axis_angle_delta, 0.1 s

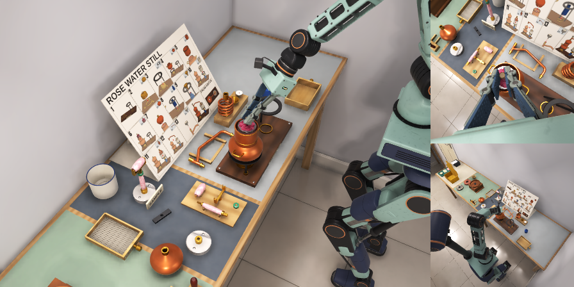R 490 276 234, 38 43 -82, 74 -67 -1, 13. Base. Camera 108 1176 1167, 33 -59 -74, -88 -48 -1

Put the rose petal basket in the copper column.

position: 0.0 0.0 -0.1; gripper: 0.7
base: 0.0 0.0 0.0
